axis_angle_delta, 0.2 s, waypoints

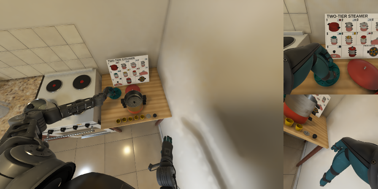R 267 -132 978, 16 -15 -98, 97 20 13, 96, tips 15 -12 123, 21 106 124, 4 106 125, -13 107 122. L 499 457 930, 45 -32 -83, -65 -76 -6, 33, tips 15 -23 124, 21 -70 125, 4 -70 125, -12 -70 122. Base. Head 25 63. Camera 217 27 1740, 41 19 -89, 43 -90 0

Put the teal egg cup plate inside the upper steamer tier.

right position: 0.0 0.0 0.0; index: 0.0 0.0 0.0; ring: 0.0 0.0 0.0
left position: 2.2 3.3 -3.5; rotation: -0.32 0.39 0.86 4.1; gripper: 3.3; thumb: -0.1 0.0 0.0; index: 0.0 0.0 0.0; middle: -0.1 -0.1 0.0; ring: 0.0 0.0 -0.1
base: 0.0 0.0 0.0
